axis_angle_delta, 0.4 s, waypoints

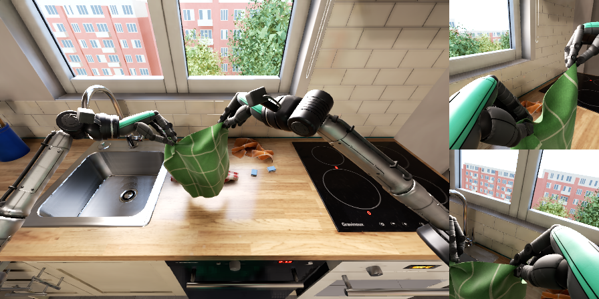R 490 -4 497, 26 58 -77, 89 17 42, 0, tips 17 45 125, 28 51 126, 4 46 125, -13 47 122, -27 49 110. L 491 153 444, -5 -72 -69, -81 44 -40, 0, tips 12 -38 125, 17 -50 125, 3 -49 126, -12 -47 122, -28 -48 109. Base. Head 0 39. Camera 88 0 733, 77 0 -63, 0 -100 0

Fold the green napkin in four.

right position: -0.1 0.5 2.5; rotation: -0.46 -0.57 -0.68 10.0; thumb: 0.1 2.5 -1.1; index: -0.9 -1.5 -0.6; middle: 0.1 -0.6 -0.3; ring: 0.0 0.0 0.0; little: 0.0 0.0 0.0
left position: 0.0 -1.6 -2.7; rotation: -0.48 0.71 0.51 12.0; thumb: 0.6 -2.6 -1.0; index: 0.3 1.5 -0.6; middle: 0.2 0.8 -0.4; ring: 0.0 0.0 0.0; little: 0.0 0.0 0.0
head: 0.1 0.1
